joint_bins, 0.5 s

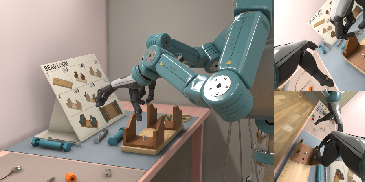R joints 45 5 -59 93 46 -73 -11, 400 100 148, 0 -1 -100, 25 97 -1, 6, tips 18 33 106, 18 63 108, 6 44 63. L joints 4 44 -20 129 17 -63 34, 431 240 153, 21 -4 -98, -96 17 -21, 96, tips 15 24 116, 21 -117 118, 4 -118 119. Torso joints 393. Base. Camera -91 1437 471, 36 -92 -19, -93 -36 0

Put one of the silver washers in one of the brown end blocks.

116 119 119 86 129 163 97 0 128 128 128 128 128 128 128 128 128 128 128 128 128 128 128 128 255 128 128 128 128 128 128 128 128 128 128 128 128 128
